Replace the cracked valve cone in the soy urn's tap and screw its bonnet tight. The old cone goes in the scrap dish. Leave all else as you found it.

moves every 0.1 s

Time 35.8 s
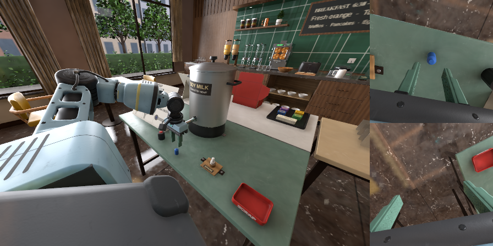C531 R581533242500600500450500586110e591506170 L488599367500600500431500572040e417525344

L500452503
L501452506
L504455514
L506461522e514484500
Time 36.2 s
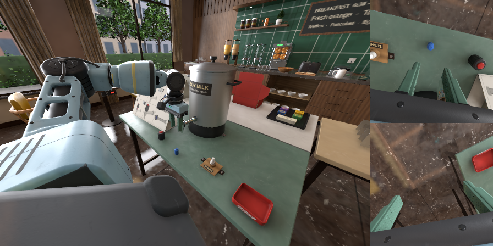C531 R581533242500600500450500586110e591506170 L489578371500600500431500572040e418518342

L508473532e521484503
L510484540
L510499540
L509510534
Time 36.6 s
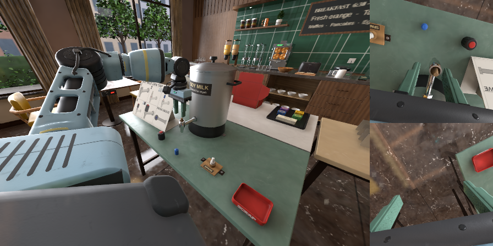C531 R581533242500600500450500586110e591506170 L493570386500600499431500572040e429513344

L506519522
L502525510
L500523503
L500516501
